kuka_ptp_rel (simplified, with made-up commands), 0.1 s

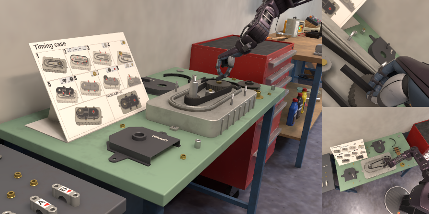R joints 48 56 -83 107 20 -81 108, 460 -282 132, 1 -2 -100, 72 -69 3, 2, tips 13 34 104, 20 49 105, 5 49 105, -8 35 50, -18 34 45. Torso joints 883. Base. Camera 1012 963 455, -23 -91 -33, -97 22 7

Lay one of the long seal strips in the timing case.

PTP_REL {A1 5.88, A2 -4.14, A3 -7.62, A4 -1.90, A5 2.79, A6 0.19, A7 4.64}
GRIP(0.0)
SET_torso({t1 -1.1})
